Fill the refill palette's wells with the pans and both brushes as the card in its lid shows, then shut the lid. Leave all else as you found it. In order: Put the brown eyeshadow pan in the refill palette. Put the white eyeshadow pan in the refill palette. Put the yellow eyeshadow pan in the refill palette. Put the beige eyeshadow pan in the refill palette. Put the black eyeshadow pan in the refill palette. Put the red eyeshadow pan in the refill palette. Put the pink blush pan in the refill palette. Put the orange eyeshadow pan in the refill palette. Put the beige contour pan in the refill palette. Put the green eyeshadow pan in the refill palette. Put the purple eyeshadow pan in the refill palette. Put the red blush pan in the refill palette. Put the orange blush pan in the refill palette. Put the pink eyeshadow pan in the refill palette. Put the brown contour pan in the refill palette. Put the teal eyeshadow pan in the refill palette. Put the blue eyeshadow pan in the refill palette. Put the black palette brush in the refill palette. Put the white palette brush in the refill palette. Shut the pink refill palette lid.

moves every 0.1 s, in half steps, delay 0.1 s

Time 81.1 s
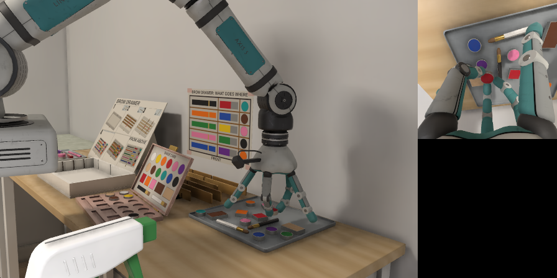C509 R536574463501600500546500589024t500480646i598468641m512516647r488516646l402468641e467442445

R373498484500520502500
R372498490500520502500
R372498498500520502500
R373498508500520502500
R376498518500520502500
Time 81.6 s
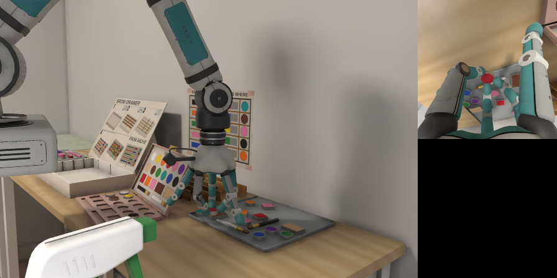C509 R500574461500600500563500578024t500480646i598468641m512516647r488516646l402468641e450426444

R378498533502520500500i504499497m498495498
R383498547502520500500
R393500564500522502500
R406500581500520502500
R423506593502520502500
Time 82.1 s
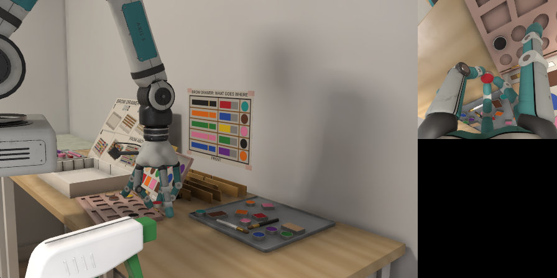C509 R469574475501600500577500563024t500480646i598469641m512516647r488516646l402468641e435419450

R438514599502518502500
R455520588502516502500
R471520570502512502500
R486516547502508502500
R493512529
